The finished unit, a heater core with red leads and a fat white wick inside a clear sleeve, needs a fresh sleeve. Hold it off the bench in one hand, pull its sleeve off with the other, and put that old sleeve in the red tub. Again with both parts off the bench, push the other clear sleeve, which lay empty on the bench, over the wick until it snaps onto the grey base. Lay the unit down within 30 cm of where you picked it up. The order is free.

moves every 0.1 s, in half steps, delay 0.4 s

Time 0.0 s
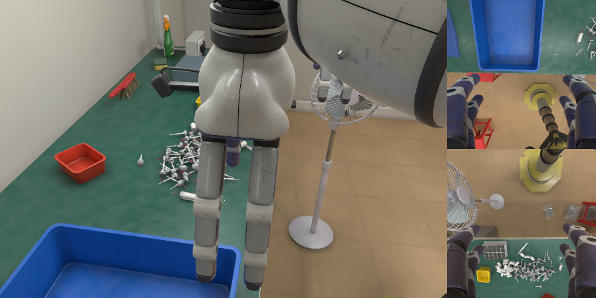C534 R578600487500600500483500401202t529383735i529616735m471616735r471384735e671539556 L507591346500600500517500599202t529617735i529383735m471383735r471617735e580529255

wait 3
L499500498
L501500497502500499500
L500500496504500500500
L500500496504500500500
L501498493504498500500
L501498493506498499500
L501500493506500499500
L500502491506500499500
L501500493506498499500
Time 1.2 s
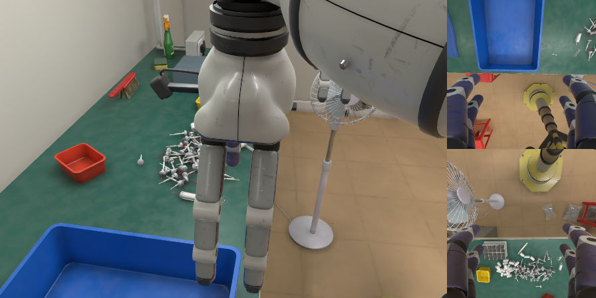C534 R578600487500600500483500401202t529383735i529616735m471616735r471384735e671539556 L507591345500600502517498599202t529617735i529383735m471383735r471617735e580531254

L503498492508498498500
L500500491511500499500
L500500491511500499500
L502502490511500499500
L503500492511500499500
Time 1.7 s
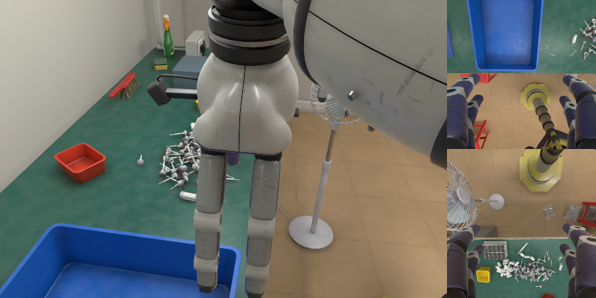C534 R578600487500600500483500401202t529383735i529616735m471616735r471384735e671539556 L507591343501600508515492598202t529617735i529383735m471383735r471617735e581536249

L501500493512500498500
L501502493512500496500
L501502493512500496500
L500502496512502498500
L501502497514502497500
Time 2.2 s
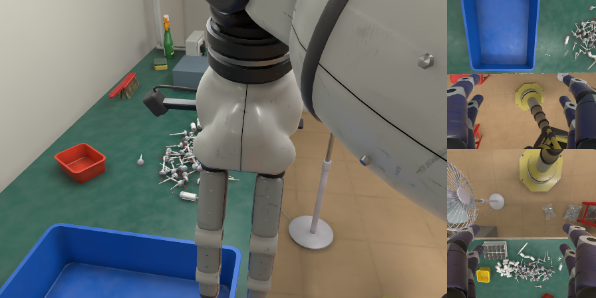C534 R578600487500600500483500401202t529383735i529616735m471616735r471384735e671539556 L508591342501598518515482597202t529617735i529383735m471383735r471617735e581545242

L501502497514502497500
L502502499514502497500
L502500504517502498500
L501500506517504498500
L502502508516504496500
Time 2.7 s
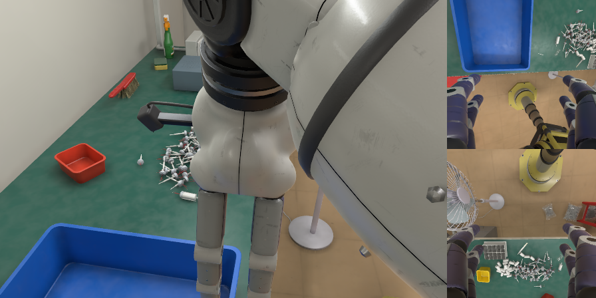C534 R578600487500600500483500401202t529383735i529616735m471616735r471384735e671539556 L508591341504595530515469594202t529617735i529383735m471383735r471617735e579556235

L504500512516506496500
L503498514517506498500e478556491
L503498514517506498500e474560493
L503498519517508498500e471558497
L505496522517510498500e469558500
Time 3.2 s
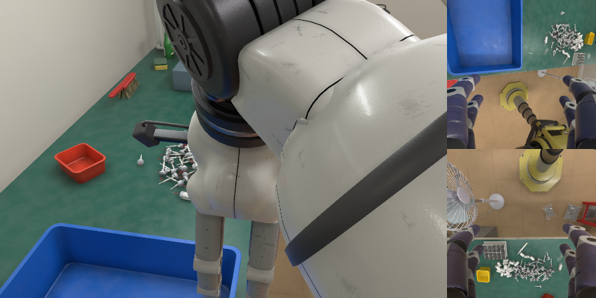C534 R578600487500600500484500401202t529383735i529616735m471616735r471384735e671539556 L509591342506589544517455588202t529617735i529383735m471383735r471617735e576569230

L507494526517510498500e464558505
L508492528516510496500e463558508
L509488531516510496500e460552514
L509488536517512498500e457554518
L510486537517512498500e455554521
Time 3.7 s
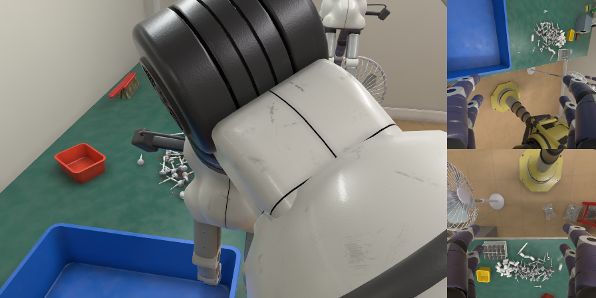C534 R578600487500600500484500401202t529383735i529616735m471616735r471384735e671539556 L510589348511580559522441577202t529617735i529383735m471383735r471617735e568588228

L513484538517514498500e456550523
L514480540515514499500e452546529
L512482541512514498500e451542532
L508488541510512497500
L504496538507510496500e456534536
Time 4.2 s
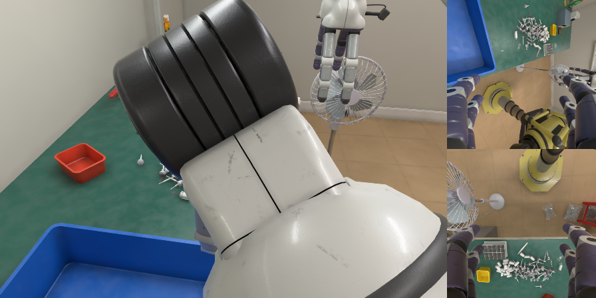C534 R578600487500600500483500401202t529383735i529616735m471616735r471384735e671539556 L512586356518572568527430566202t529617735i529383735m471383735r471617735e560599231

Re503500501 L496508536503508496500e463522533
L491516534500506496500e466514531
L484524535495504496500e463514533
L481530537493504495500e460510536
L483530533491502496500e466504534
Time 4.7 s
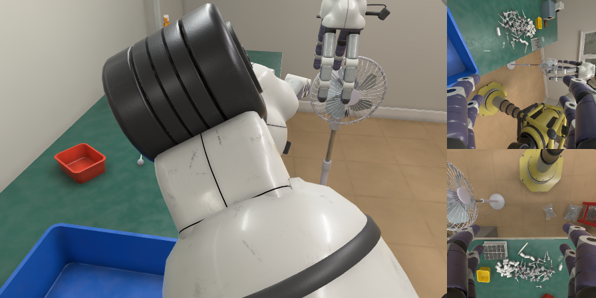C534 R578600487500600500483500401202t529383735i529616735m471616735r471384735e671538556 L515582367526564572533424556202t529617735i529383735m471383735r471617735e548609240

L486528534490502498500e467500533
L487526536488502499500e468496534
L487524536488502499500e468494534
L487522536488502499500e472490533
L490522537489500501500e474488532
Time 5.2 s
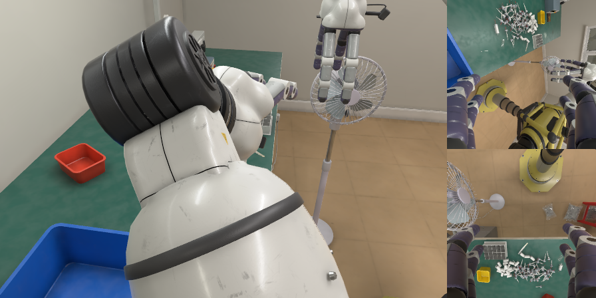C534 R578600487500600500483500401202t529383735i529616735m471616735r471384735e671538556 L512588375532566568532425558202t529617735i529383735m471383735r471617735e538612249

L488520538489500501500e475484531
Re503500501 L492518536489502501500e478482532
Re503500501 L492518536489502501500e480478531
L493518535489500501500e483476529
L492514533489500501500e483476529
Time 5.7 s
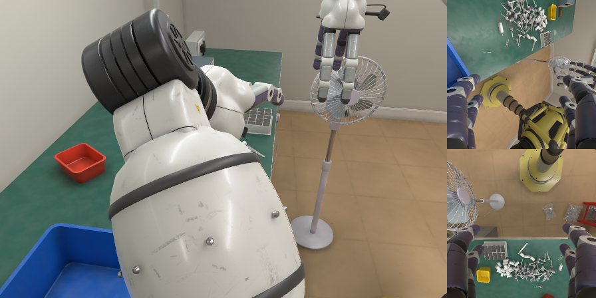C534 R578600487500600500483500401202t529383735i529616735m471616735r471384735e671538556 L509595384534572560532431565202t529617735i529383735m471383735r471617735e530610259

L491512531490500503500e485474528
L492512529488500504500e487468527
L493512526487500505500e489466526
L493510526489498506500e489470526
L491510522489498506500e491470525
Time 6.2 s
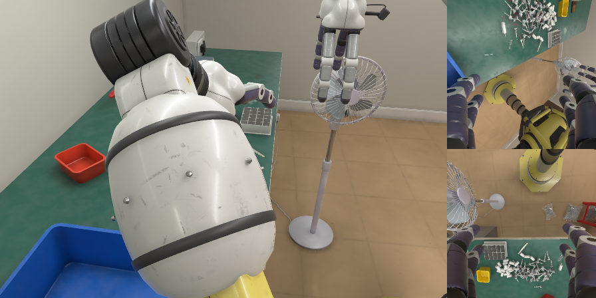C534 R578600487500600500483500401202t529383735i529616735m471616735r471384735e671538556 L507600393536578551533438571202t529617735i529383735m471383735r471617735e524605268

L490508521488498506500e492466524
L492506520488498506500e494464523
L493504517488498506500e497464520
L491506514488498506500e498464519
L490504512488496506500e498466519
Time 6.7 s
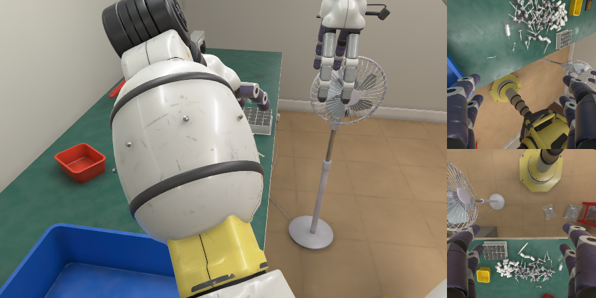C534 R578600487500600500483500401202t529383735i529616735m471616735r471384735e671538556 L504604400533585541535448578202t529617735i529383735m471383735r471617735e520595277

L492502511489496506500e498468519
L490500507490496507500e501466515
L489500506490498507500e503464514
L489500506490496507500e505462513
L490500503490496507500e505464513
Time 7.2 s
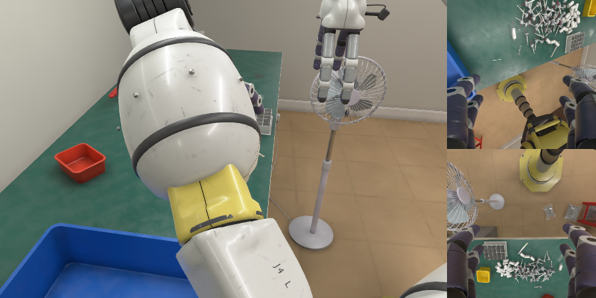C534 R578600487500600500483500401202t529383735i529616735m471616735r471384735e671538556 L502605403529590533535458584202t529617735i529383735m471383735r471617735e519587282

L489498501490496507500e503470514
L489498501490496507500e504472512
L490496498490496507500e506472511
L492496497492496506500e506472508
L490496498492496506500
